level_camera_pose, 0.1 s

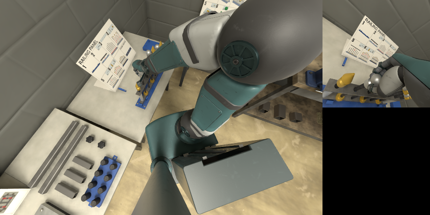R -113 559 416, 0 99 12, -67 -9 73, 12, tips 15 31 124, 24 59 125, 6 58 125. Base. Camera 814, 0 93 36, 100 0 0
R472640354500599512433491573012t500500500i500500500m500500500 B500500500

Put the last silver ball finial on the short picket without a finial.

R472641354500599512433491573000t501509498i499494498m500495498
